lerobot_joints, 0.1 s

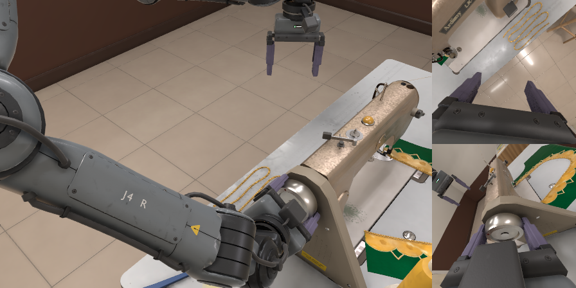R joints 4 54 -40 73 -26 41 55, 426 -307 937, 47 81 -35, 62 -58 -52, 76. L joints 12 -6 -27 91 29 -102 85, 462 43 998, 0 -12 -99, -100 7 -1, 94. Torso joints 633. Base. Camera 292 -786 1485, -1 76 -65, 100 0 -1
{"right_j1.pos": 4.0, "right_j2.pos": 53.8, "right_j3.pos": -39.6, "right_j4.pos": 73.2, "right_j5.pos": -25.6, "right_j6.pos": 41.1, "right_j7.pos": 54.8, "right_grip.pos": 81, "left_j1.pos": 11.5, "left_j2.pos": -6.3, "left_j3.pos": -26.8, "left_j4.pos": 90.5, "left_j5.pos": 29.2, "left_j6.pos": -101.8, "left_j7.pos": 84.8, "left_grip.pos": 100, "t1.pos": 632.9, "forward.pos": 0.0, "left.pos": 0.0, "turn_left.pos": 0.0}

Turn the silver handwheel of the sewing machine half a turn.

{"right_j1.pos": 0.8, "right_j2.pos": 55.0, "right_j3.pos": -38.5, "right_j4.pos": 77.4, "right_j5.pos": -20.4, "right_j6.pos": 36.5, "right_j7.pos": 49.7, "right_grip.pos": 70, "left_j1.pos": 11.5, "left_j2.pos": -6.2, "left_j3.pos": -26.8, "left_j4.pos": 90.6, "left_j5.pos": 29.2, "left_j6.pos": -101.9, "left_j7.pos": 84.8, "left_grip.pos": 100, "t1.pos": 632.7, "forward.pos": 0.0, "left.pos": 0.1, "turn_left.pos": 0.0}
